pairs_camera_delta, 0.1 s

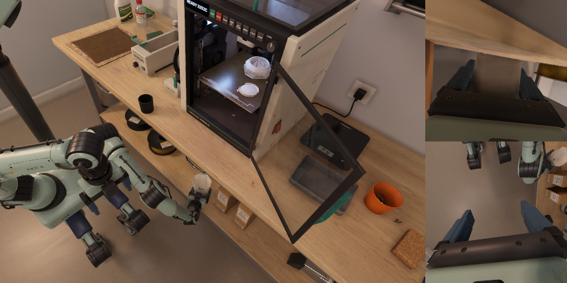R -289 160 716, -7 63 77, 68 -54 50, 94. L -59 272 1421, 23 -47 85, -96 -25 12, 81. Camera 1558, 7 -63 -77

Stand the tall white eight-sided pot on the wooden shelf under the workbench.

L: position x=-1 y=+5 z=+6 grip=-5
